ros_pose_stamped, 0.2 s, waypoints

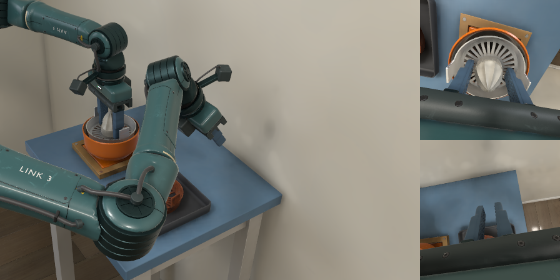R 586 -227 153, 59 1 -81, 4 -100 2, 18. L 477 4 80, 0 0 -100, -1 100 0, 53. Base. Camera 9 -870 755, 54 61 -58, 79 -61 9
right_pose: {position: {x: 0.5858, y: -0.2272, z: 0.1534}, orientation: {x: 0.951, y: 0.024, z: 0.308, w: 0.004}}
right_gripper: {position: 0.0180}
left_pose: {position: {x: 0.4767, y: 0.0042, z: 0.0795}, orientation: {x: 0.005, y: -1.000, z: 0.002, w: 0.000}}
left_gripper: {position: 0.0535}
base: {forward: 0.0000, left: 0.0000, turn_left: 0.000}

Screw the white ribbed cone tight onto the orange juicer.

left_pose: {position: {x: 0.4770, y: 0.0034, z: 0.0802}, orientation: {x: 0.243, y: -0.970, z: 0.000, w: 0.000}}
base: {forward: -0.0002, left: 0.0001, turn_left: 0.000}
